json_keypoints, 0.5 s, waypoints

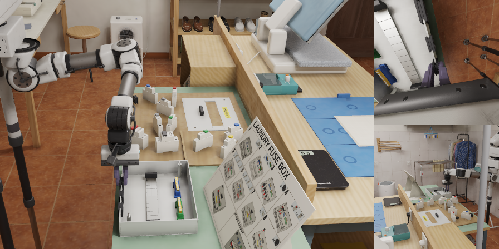R 577 -351 62, 0 1 -100, -100 1 0, 12. Base. Camera 641 -1419 881, 11 86 -50, 99 -10 4
{"arm": {"points": [577.8, -351.2, 182.2, 593.3, -350.7, 62.2, 561.2, -350.4, 62.3]}, "base": [0.0, 0.0, 0.000]}

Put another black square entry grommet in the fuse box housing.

{"arm": {"points": [577.7, -350.8, 170.9, 587.3, -350.3, 50.9, 567.1, -350.1, 51.0]}, "base": [0.0, -0.1, 0.000]}
